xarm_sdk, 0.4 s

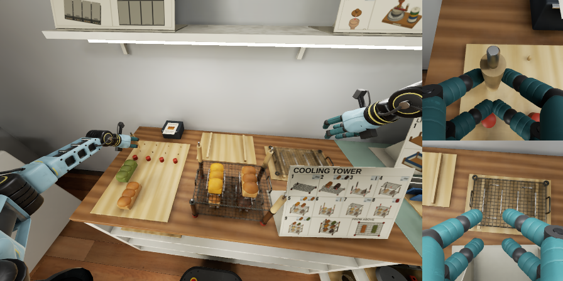R 562 -382 1189, 53 4 -85, 8 -100 1, 20, tips 18 -18 131, 19 18 131, -19 18 131, -19 -18 131. L 643 499 958, 64 1 -77, 1 -100 -1, 14, tips 19 15 130, 19 -15 130, -19 -5 127, -19 6 127. Base. Head 6 44. Camera 137 9 1514, 71 8 -70, 10 -99 0
right.set_servo_cartesian([562.3, -381.9, 1189.4, 179.6, -31.8, 4.8])
right.set_gripper_position(152)
right.move_thumb(18.4, -18.1, 131.1)
right.move_index(18.6, 18.1, 131.1)
right.move_middle(-18.6, 18.1, 130.8)
right.move_ring(-18.6, -18.1, 131.2)
left.set_servo_cartesian([643.0, 499.3, 957.8, -179.6, -40.1, 0.6])
left.set_gripper_position(105)
left.move_thumb(18.9, 15.0, 130.1)
left.move_index(18.6, -15.0, 130.2)
left.move_middle(-18.6, -5.4, 126.9)
left.move_ring(-18.6, 6.0, 126.9)
base.move(0.0, 0.0, 0.0)
head.move(6.0, 43.9)

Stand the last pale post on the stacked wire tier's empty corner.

right.set_servo_cartesian([561.5, -381.9, 1189.8, 179.6, -31.8, 4.7])
right.set_gripper_position(154)
right.move_thumb(18.4, -17.7, 131.1)
right.move_index(18.6, 18.4, 131.2)
right.move_middle(-18.6, 18.2, 130.8)
right.move_ring(-18.6, -17.8, 131.2)
left.set_servo_cartesian([581.4, 423.6, 998.5, -180.0, -40.0, 8.3])
left.set_gripper_position(4)
left.move_thumb(18.9, 0.5, 124.3)
left.move_index(18.6, 6.5, 119.9)
left.move_middle(-18.6, 4.8, 121.7)
left.move_ring(-18.6, -4.4, 121.9)
base.move(-0.2, -0.1, 0.0)
head.move(5.9, 43.9)
